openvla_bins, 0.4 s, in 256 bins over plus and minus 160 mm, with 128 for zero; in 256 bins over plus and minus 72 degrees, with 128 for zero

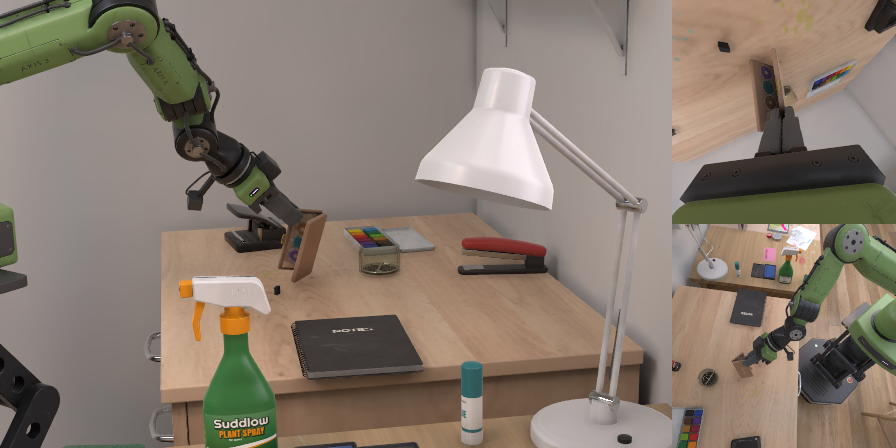R -73 -16 1797, 61 53 58, -31 -52 80, 6. Camera 518, -3 -97 -23

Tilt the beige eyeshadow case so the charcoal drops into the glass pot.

117 130 133 116 114 108 1
